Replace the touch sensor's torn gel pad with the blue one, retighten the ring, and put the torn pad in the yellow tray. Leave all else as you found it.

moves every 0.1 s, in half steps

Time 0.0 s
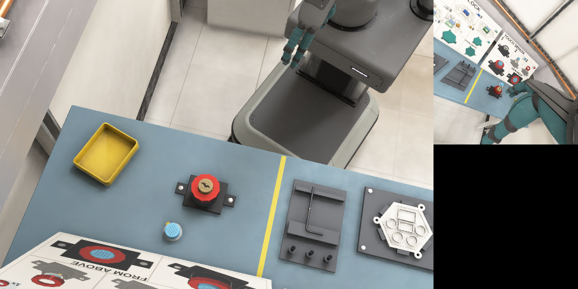C565 R542660374500600500441500419080t513490603i518589604m503589605e599619462

R498500499
B502500505
B507498517
B514497534
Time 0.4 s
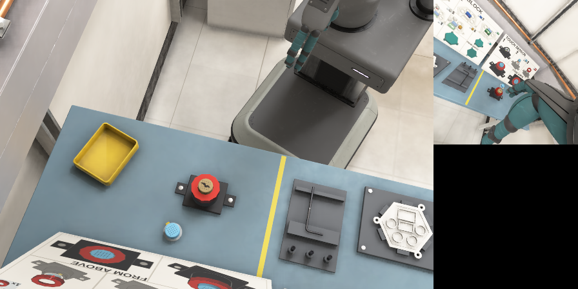C565 R543660372500600500443500418080t513490603i518589604m503589605e598619461

B521496551
B527496563
B530495571
B531495573
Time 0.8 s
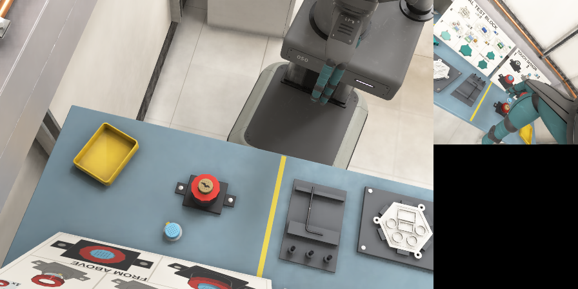C565 R552660356500600500459500409080t513490603i518589604m503589605e590619454

B529495570
B526495562
B520496550
B514497533
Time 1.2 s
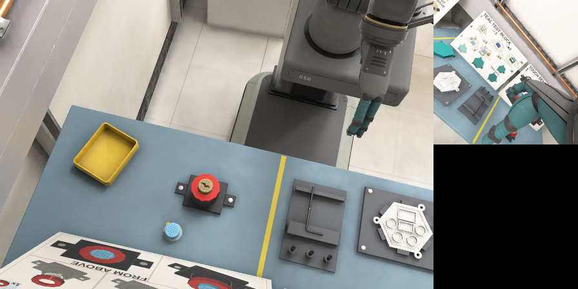C565 R562660343500600500474500403080t513490603i518589604m503589605e584619447

B506499515
hold
hold
hold
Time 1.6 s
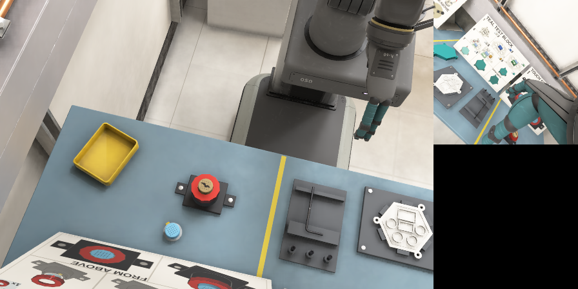C565 R563660343500600500476500403080t513490603i518589604m503589605e583619445

hold
hold
hold
R483510495500512500500t500505501i500495501m500495500
R463524491500526500500
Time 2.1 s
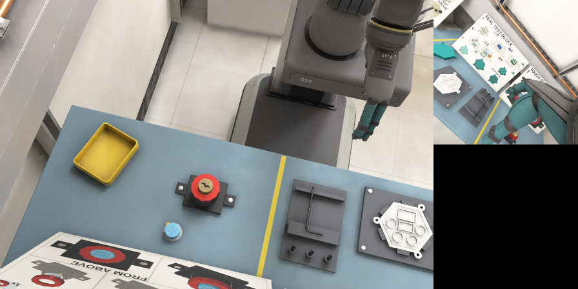C565 R562660343500600500473500404080t513492604i518586605m503587605e583619445

R433544484500550500500i500495501m500495500
R407560480500568500500t500505501m500499500
R388574476500582500500t500511501i500494501m500498500
R378580474500590500500t500503500i500499500m500499500
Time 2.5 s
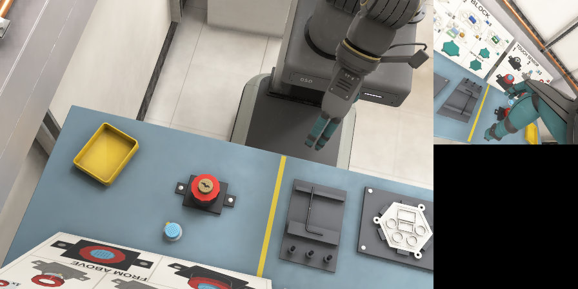C565 R547670340500600500438501421069t513500605i518581606m503584605e584618438

R373582472500594500500t500506501i500496501m500497500
R371582471499596502500t500495499i500502499m500499500
R376582471499602502500
R379582472499606502500t500495499
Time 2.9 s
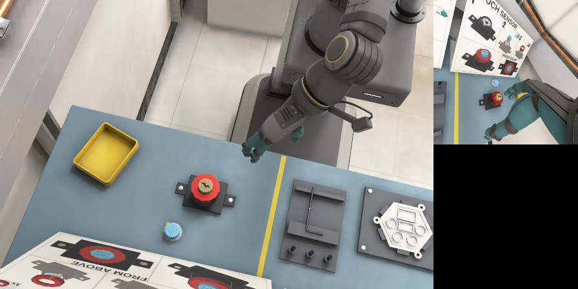C565 R527684335501600501406502466071t513498605i518581605m503582605e575617421

R389578474498610504500
R397572477498612504500i500501500
R410566481500612504500
R423560482501612503500
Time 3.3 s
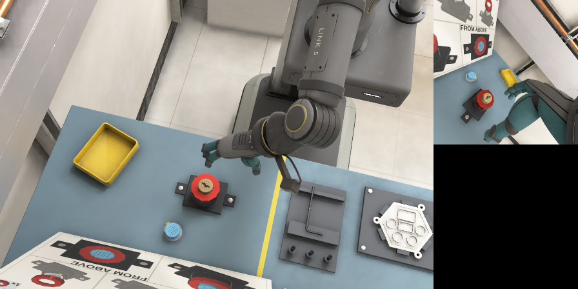C565 R510696331501600500405501530073t513496604i518583605m503582605e558624401

R435556485501606503500
R443550486501600503500
R456540492499580502500
R468528493500558500500
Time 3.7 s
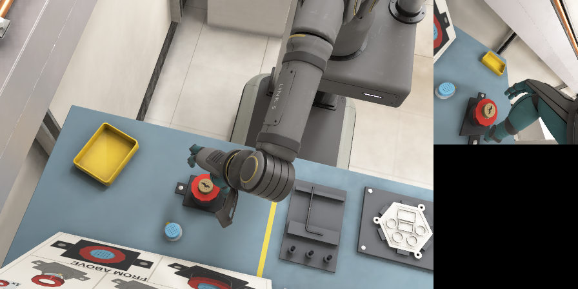C565 R500704329500600500435500576073t513496604i518583605m503582605e549640384

R482514497500532500500
hold
hold
hold
hold
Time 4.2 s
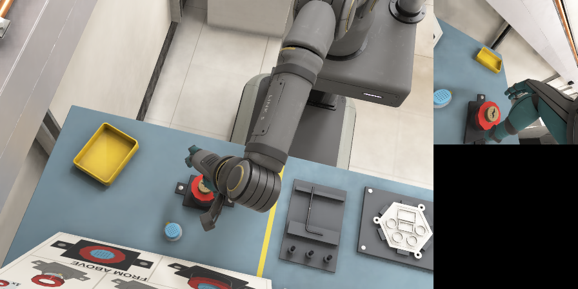C565 R499705329500600500442500582073t513496604i518583605m503582605e547646380

R500510500500514500500t500501500i500499500m500499500
R502524501500528500500
R502540501500536500500
R500550500500534500500t500503500i500497500m500497500
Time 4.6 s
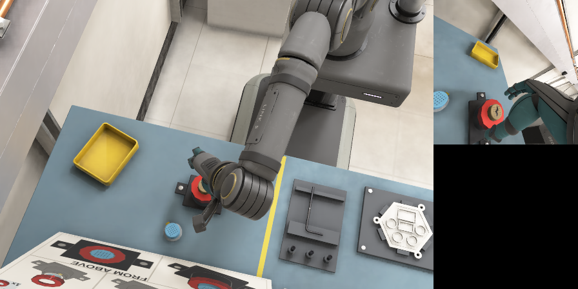C565 R499709329500600500455500589071t513497604i518582605m503582605e546650378

R500550500500526500500t500505500i500495500m500495500
R500542500500518500500t500505500i500495500m500495500
R500526500500510500500t500505500i500495500m500495500
R498512499t500505500i500495500m500495500
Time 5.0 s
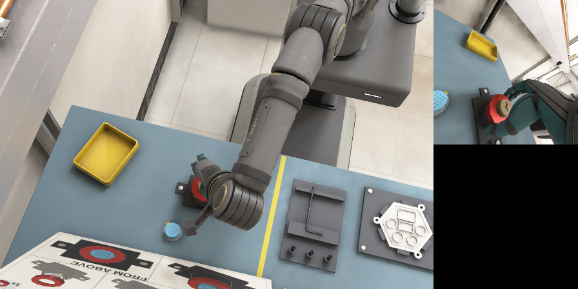C565 R499716329500600500464500593060t513503604i518575605m504576605e544656375

Rt500505500i500495500m500495500
Rt500505500i500495500m500495500
Rt500505500i500495500m500495500
R499500502t500499500i500499500m500495500
Rt500507500i500495500m500498500
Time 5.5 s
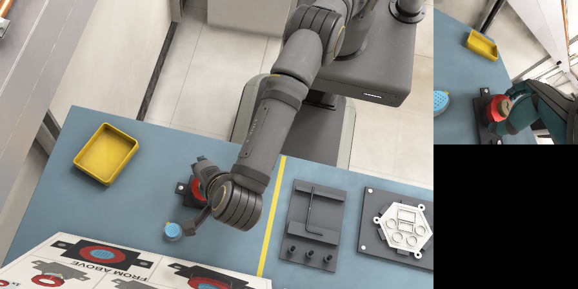C565 R499716329500600500464500593052t513506604i518571605m503571605e544656375

Rt501524497i500485499m500494499
Rt503539490i499476495m500489497
R500500500500492500500t504541488i499474495m500487497
R500500500500476500500t504542487i499472494m500485497
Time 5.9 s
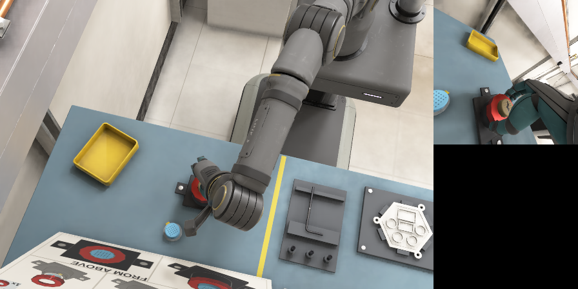C565 R499716329500600500462500593048t513509605i518570605m503569605e544656375

R500498500500444500500
R497498501500406500500i499472493e517410553
R497498501500376500500
R499498502500362500500
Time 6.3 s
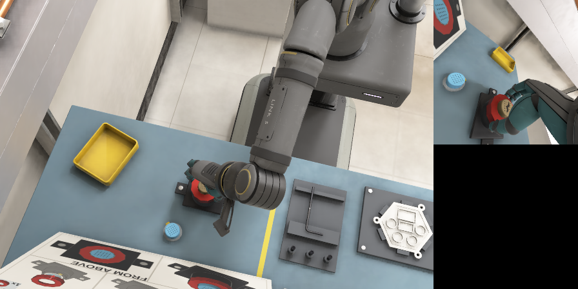C565 R499716329500600500421500561047t512509605i517569605m502569605e547644382

R500500500500356500500
R500500500500356500500
R500500500500354500500e507438590
R499500502500354500500
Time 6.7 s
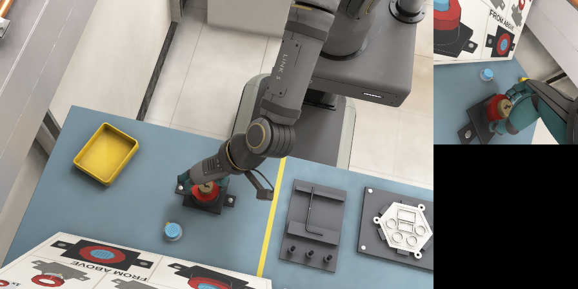C565 R499716329500600501402500482047t513509605i517569605m502568605e550630396

R499500502500358500500
R500502500501366498500
R500504500501374498500e402528593
R500504500499374497500
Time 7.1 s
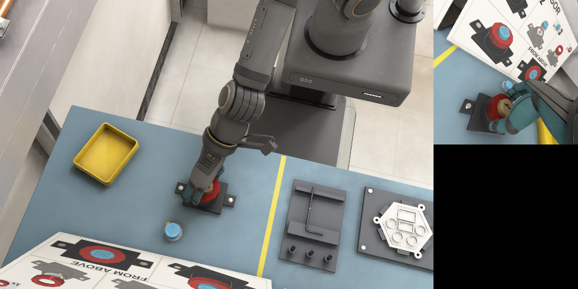C565 R500717329500600502443502418047t513510605i517570605m502569605e543627410

R500502500497372497500
R498498499497366497500
R496498498497360497500
R496498498497356497500
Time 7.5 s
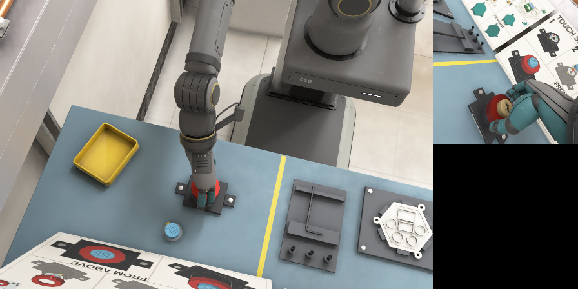C565 R499716329498600501516502401047t512509605i517570605m502569605e519649426

R498500499498356495500
R498500499500354496500
R500500500502358496500
R502500501502384496500
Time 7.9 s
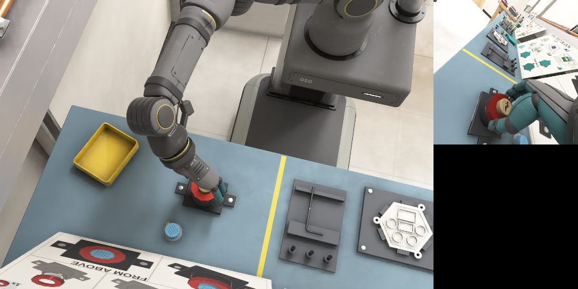C565 R499716329499600500584501445047t514509605i517570605m502568605e513668412

R501500503501418498500t501534491i500477496m501489498
R501500503501456498500t500514498i500491499m501496499
R501500503501482498500t500499500i500501500m500501500
R499500502501512498500m500501500e493506517
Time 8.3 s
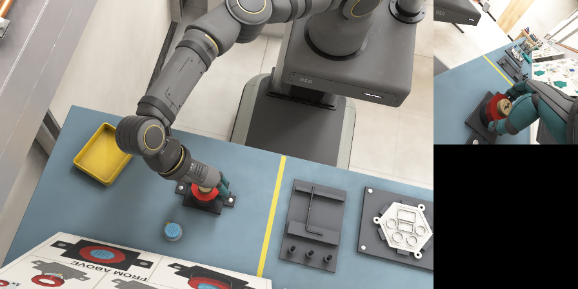C565 R499716329500600500595500469049t514508605i517571605m502570605e517672399

R499500502500540500500t501499500i500502500m500501500
R499500502500580500500t501499500i500502500m500502500
R500500500500616500500t501496500i500505500m500505500
R500498500500642500500t500489499i500511500m501511500e490432639
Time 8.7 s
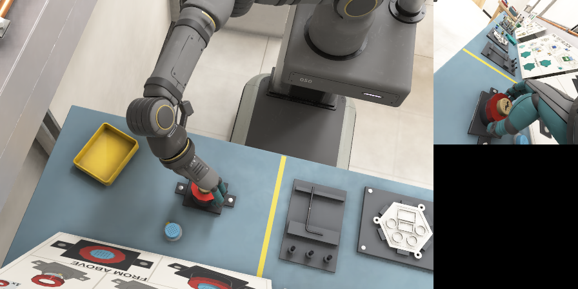C565 R499716329499600501571501430057t514505605i517576605m502574605e513669412

R502498501499652497500t499491500i500511500m501513500
R504500502498654499500t499495500i500505500m501506500
R504502502496652498500t499500500i500498500m501499500
R504506502498644499500i500495500
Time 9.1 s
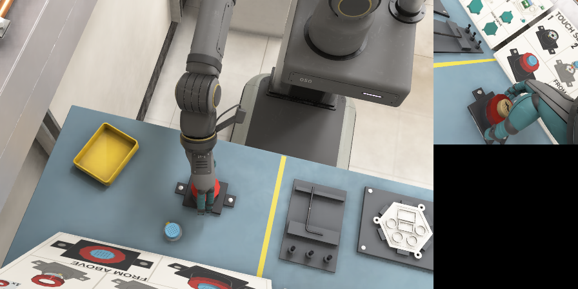C565 R499716329499600502502502400072t513497605i517583605m503582606e519648426

R501504503498634499500
R497496501497628501500
R496486500495628502500e638434396
R494482498494630504500e598472414
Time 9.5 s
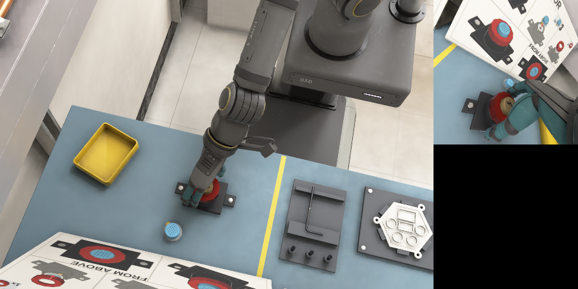C565 R500718330502600502427503432068t513499604i517579605m504580606e543628409

R494486498496638505500e555502423
R495492496499646506500
R497494497500652504500
R499496497501654503500
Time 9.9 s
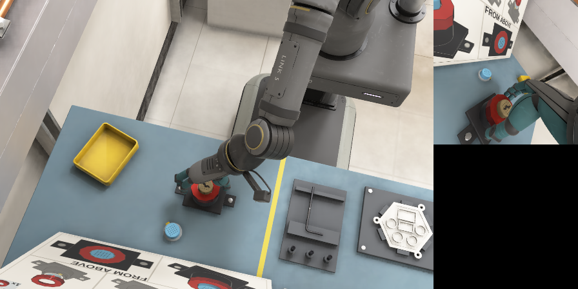C565 R499716329501600499400501508068t513499604i517579605m504580606e550630396

R500498500502656501500
R503500499502652501500
R504500500502640501500e473614416
R504500500502620501500t500503500i500497500m500498500
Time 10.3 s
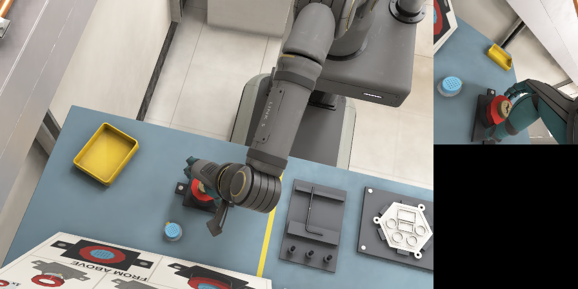C565 R499716329500600499441501581068t513499604i517579605m504580606e547645381

R504502502503580499500t500509500i500491500m500492500
R502500501503542499500t500512500i500487500m500489500
Rt500511500i500494500m500489500
R500500500500504500500t500509500i500495500m500499499
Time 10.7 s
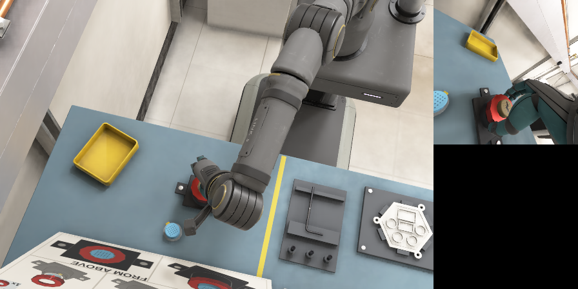C565 R499716329500600500464500593051t513507604i518572605m504571606e544656375

Rt501523497i500485499m500496499
Rt503537491i499475496m500491498
Rt503538490i499473495m500488498
Rt503540487i499470493m500485497
R499498502500478500500
R500498500500440500500t503538488i500472494m500486497
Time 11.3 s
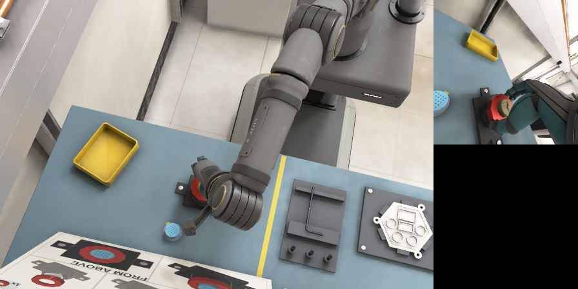C565 R499716329500600500464500593048t513510605i517571605m503570605e544655376

R499498502500400500500t502533491i500475495m500488497
R499498502500370500500t502529493i500479496m500490498e525388574
R499498502500356500500t501523496i499483498m501492499
R500498500500348500500t501519497i499486498m501494499
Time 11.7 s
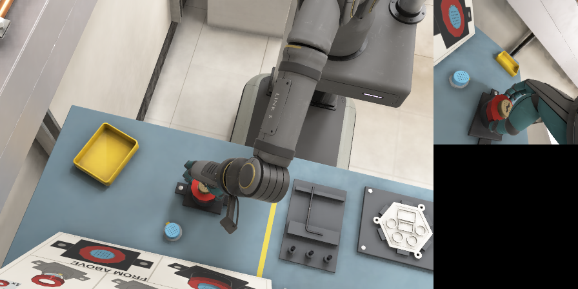C565 R499716329500600500414500551049t513508605i518570605m503570605e548639386

R500498500500346500500t501517498i499488499m501496500
R500498500500346500500t501516498i499490499
R501498503500352500500t501519498i499488499e492458586
R501500503500360500500t501526496i499483498m501493499
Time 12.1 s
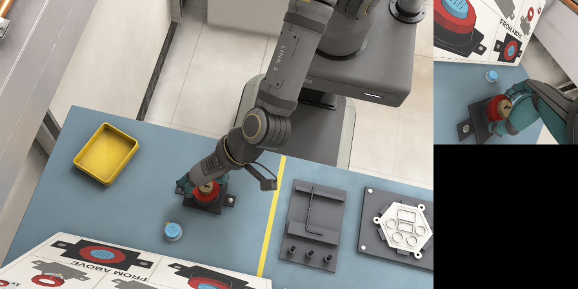C565 R499716329501600501403501476050t513508604i518570605m503570605e550627401

R501502503500370500500t501530494i499479497m501491498
R499504502498376499500t501532493i499476496m501489498
R498504499499378497500t501531492i499475495m500488497e353580615
R496500498499372497500
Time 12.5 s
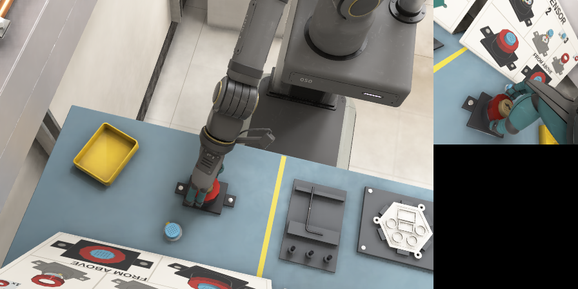C565 R500716329499600502454501411048t512510604i518571605m503571605e537630415

R494496499497362497500m501488498
R493496501497354497500t504530493i499478496
R493496501497348497500t503529494i499480497m501491499
R494498499497346497500t502527495i499482498m501492499
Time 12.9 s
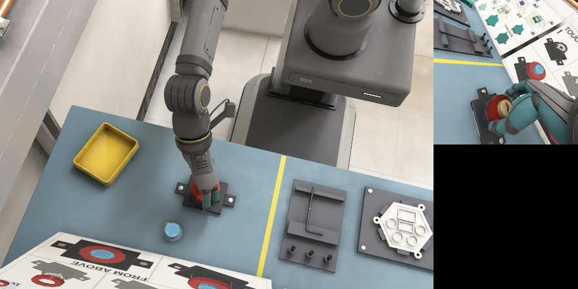C565 R500716329498600502522502403048t513509605i518569605m503570605e515657425

R496498500498346495500t500524496i499484498m501493499
R498498499500364496500t498522496i498484498m501494499
R500498500500398496500t497520497i498485498
R500498500502438496500t498510499i499492499m500497499
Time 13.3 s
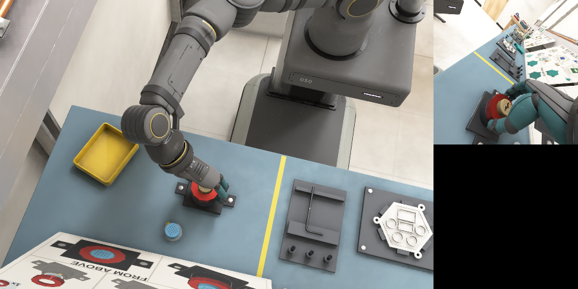C565 R499716329499600499591501458049t516509605i518571605m504570605e515670404

Rt500500501i501500500m500499500
R500498500503500499500t500499500i501501500m500501500
R499500502500528500500t500499500i500502500m500502500e482498538
R497500501500564500500t500499499i500502500m500502500
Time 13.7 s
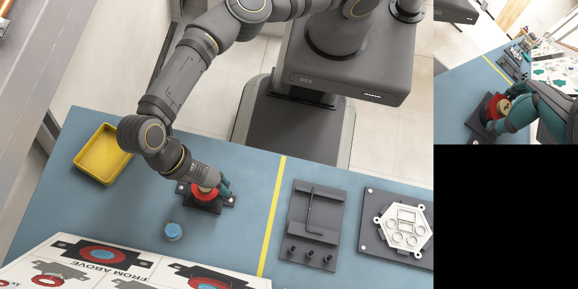C565 R499716329500600500594500465053t516507605i519572605m504572605e516671401

R497500501500602500500t500498500i500503500m500503500
R499498502500632500500t499492500i499508500m500508500
R501498503499648497500t498491500i499508500m500508500e505416631
R503500503496652498500t497494500i499505500m500505500
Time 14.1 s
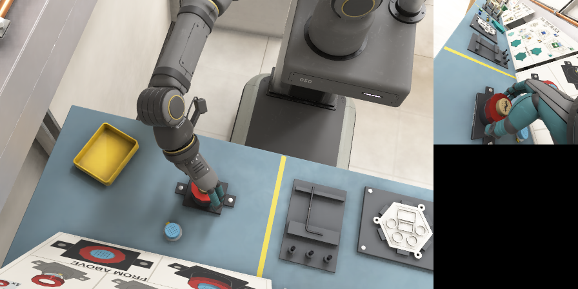C565 R499716329498600501552502415066t515501605i518580606m504579606e513662421

R504502500496652498500i499500500
R504504500498646499500t498500500
R502504501498638499500
R497500501497630501500
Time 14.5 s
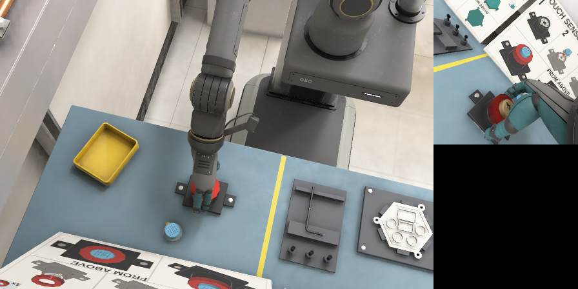C565 R500717329500600503471503404069t513498605i518580605m504580605e528637421

R496490500495626502500e649418392
R494484498495624502500
R494484498497630503500
R494490498498640504500
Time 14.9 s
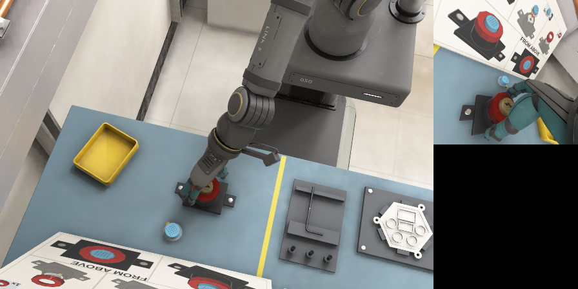C565 R500717330502600501415502447069t513498605i518580605m504580605e549626404

R494492498500648504500
R497494497500652504500
R499496497503654503500e482576405
R501498498504654502500
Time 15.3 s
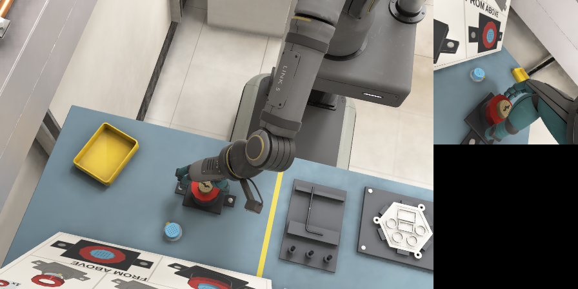C565 R499716329501600499404501529069t513498605i518580605m504580605e550634390

R502500501502646501500
R504500502502632501500
R504500500502600501500t500505500i500495500m500495500
R503500499503560499500t500510500i500490500m500489500
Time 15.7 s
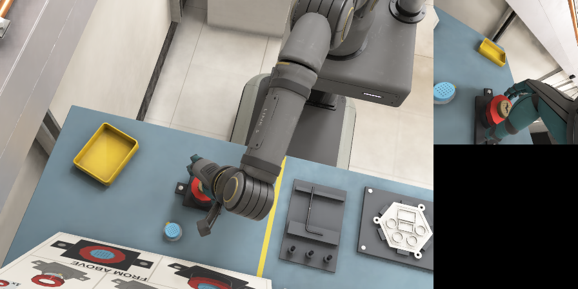C565 R499716329500600499452500588067t513499605i518579606m504579605e546651377

Rt500511500i500489500m500488500
Rt500510500i500491500m500494500
Rt500498500i500501500m499500500
Rt501513499i500492499m500495499
Rt502529495i500482498m500490498
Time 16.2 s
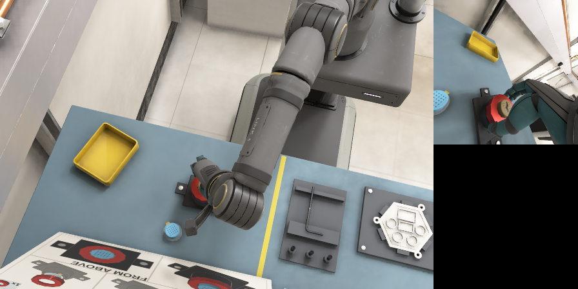C565 R499716329500600500463500593053t512506605i518571606m503571606e545655375

Rt503541489i499473495m500485497
R500500500500494500500t504539489m500486497
R500500500500462500500t504540487i499472493m500483496
R500498500500422500500t504539488i499473493m501484496e516422544
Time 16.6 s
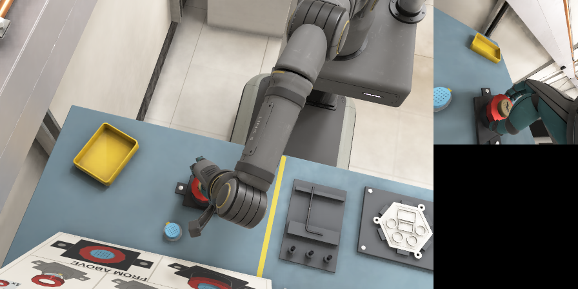C565 R499716329500600500453500588047t512509605i518570605m502569605e545653376

R499498502500384500500t503535491i500476495m501486497
R499498502500362500500t503530493i500480496m501488497
R500498500500350500500t502524496i500484498m501491498
R500498500500348500500t502518498i499489499m501493499
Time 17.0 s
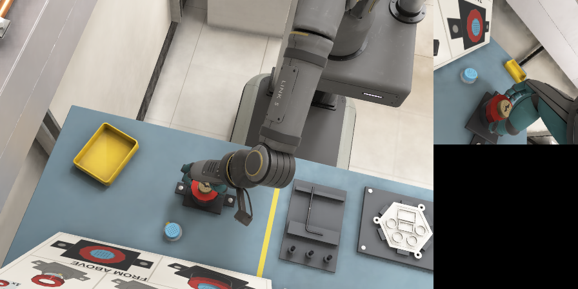C565 R499716329500600500404500529048t512508605i518569605m503568605e549636388

R500498500498348499500t502514498i499492499m501495499
R500500500498350499500t501512499i500493499m501496499e496450590
R502500501498356499500t501516498i500491499m501495499
R502502501500366500500t500523497i500485498m501492499
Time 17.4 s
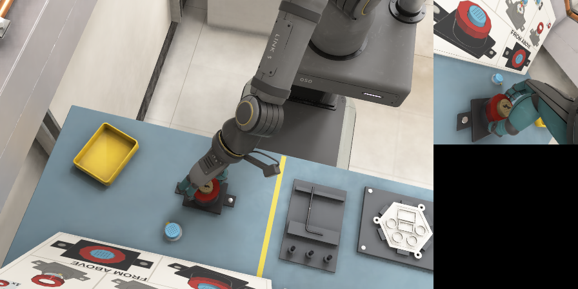C565 R499716329500600501416501446049t514508604i518570605m503569605e550626403

R502504501501374498500t501531494i499479497m501488498
R500504500501378498500t501532493i499476496m501486498e367560606
R500502500499378497500m501486497
R498498499497370497500i499477496
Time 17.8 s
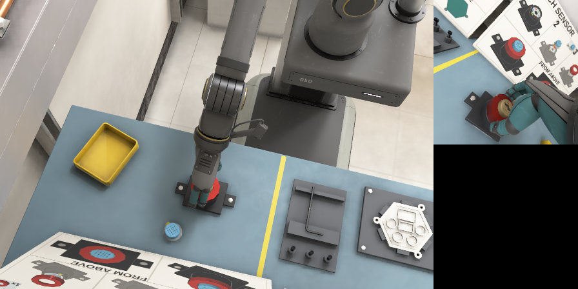C565 R500716329499600502463502407048t511509604i517570605m503570605e533633418

R496496498498360495500t504530493i499478496m501487497
R496498500498352495500t505529494i500480497m501488498
R496498500498348495500t504527495i500482497m501489498
R497498501500346496500t502525495i500483497m501491498
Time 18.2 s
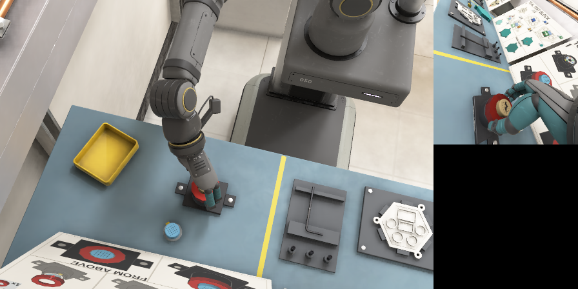C565 R499716329498600500553501415048t514508605i518569605m504568605e514660423

R499500502502352496500t500523496i499484498
R501500503502380496500t499521496i499485498m500492498
R501500503502416494500t498515498i499489499m500494499
R501500503502456496500t499505500i500496500m500498500
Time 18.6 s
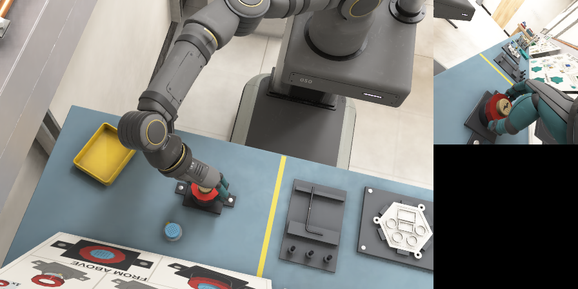C565 R499716329499600499594500466048t514509605i518571605m503569605e516670402

R501500503503486497500t500499500i501500500m501500500
R501500503503516499500t501499500i500501500m500501500e491502522
R499500502503544499500t501499500i500502500m500502500
R499500502500582500500t501498500i500502500m500502500
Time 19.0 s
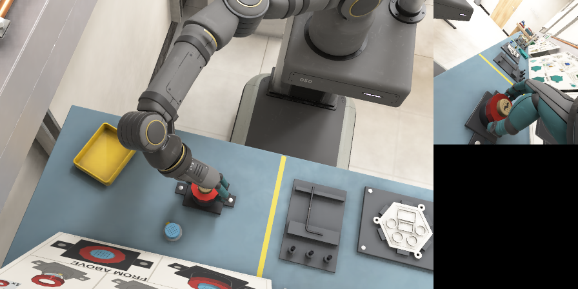C565 R499716329499600500590501457054t515506605i518573605m503572605e515671402

R499498502500618500500t500494500i500505500m500505500
R501498503498642499500t499491500i499510500m500510500
R501498503498650499500t498493500i499508500e520400615
R504502502496652498500t499497500i499503500m500504500
